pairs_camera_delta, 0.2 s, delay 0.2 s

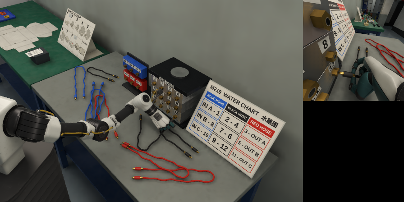R 100 139 1615, 41 49 77, 55 53 -64, 0, tips 17 36 106, 23 56 108, 7 45 62, -10 43 56, -22 42 51. Base. Camera 2010, 1 -77 -64

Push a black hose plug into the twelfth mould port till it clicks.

position x=+5 y=-5 z=+2 thumb thumb_x=+2 thumb_y=+10 thumb_z=-5 index index_x=-2 index_y=-9 index_z=-6 middle middle_x=+0 middle_y=+0 middle_z=+0 ring ring_x=+0 ring_y=-1 ring_z=+0 little little_x=+0 little_y=+0 little_z=+0
